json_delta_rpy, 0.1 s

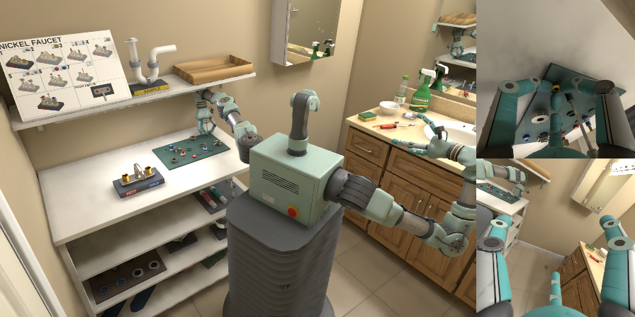R 398 -249 293, 29 95 -9, 95 -30 -4, 142, tips 0 -82 147, 71 41 147, -71 41 147. L 275 738 15, -13 -26 -96, 68 -72 10, 13, tips 0 16 133, 12 -7 133, -13 -7 134. Base. Camera -793 -466 861, 63 56 -54, 66 -75 -1

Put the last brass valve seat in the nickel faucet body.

{"left": {"grip": 0.00}}
